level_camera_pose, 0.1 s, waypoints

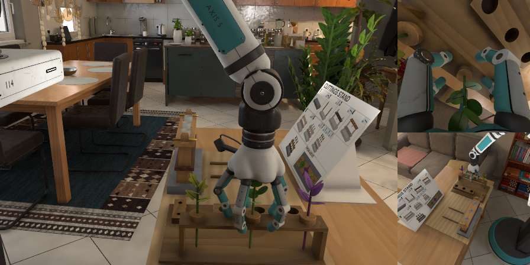R 114 366 584, 0 100 0, 97 0 -22, 78, tips 0 -47 147, 45 -15 147, 28 38 147, -27 38 146, -45 -15 147. Base. Camera 475, 1 32 95, 100 -2 0
R528592396500600500597500478078t500500500i500500500m500500500r500500500l500500500 B500500500

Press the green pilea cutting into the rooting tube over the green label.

R528592396501600499597499478048t500516500i485505500m490487500r509488500l516506500 B501500500
